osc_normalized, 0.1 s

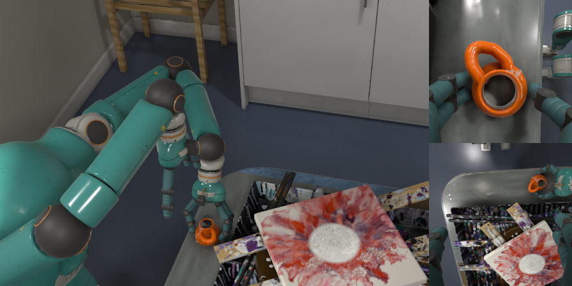R 438 28 376, 0 0 -100, 0 100 0, 126, tips 0 -75 146, 12 74 147, -12 74 147. L 406 199 22, 2 -42 -91, -100 -2 -1, 67, tips 0 41 145, 12 -42 147, -12 -43 146. Camera 872 -807 1339, -28 68 -67, 95 31 -8

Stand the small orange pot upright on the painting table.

[0.000, 0.000, 0.000, 0.000, 0.000, 0.000, -1.00, 0.000, 0.000, 0.000, 0.000, 0.000, 0.000, 0.000, 0.000, 0.000, 0.001, 0.009, 0.013, 0.000, 0.000, 0.000, -0.19, 0.000, 0.033, 0.000, 0.000, -0.034, 0.000, 0.000, -0.034, 0.000]
